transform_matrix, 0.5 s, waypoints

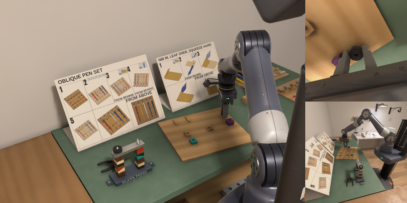R 516 -340 36, 0 0 -100, 76 -64 0, 30. Base. Camera -283 668 876, 68 -52 -52, -63 -78 -4
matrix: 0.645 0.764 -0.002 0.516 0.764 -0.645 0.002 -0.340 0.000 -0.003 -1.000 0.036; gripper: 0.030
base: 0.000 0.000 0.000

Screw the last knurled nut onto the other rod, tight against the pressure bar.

matrix: 0.166 0.986 -0.006 0.510 0.986 -0.166 -0.002 -0.234 -0.003 -0.006 -1.000 0.090; gripper: 0.000
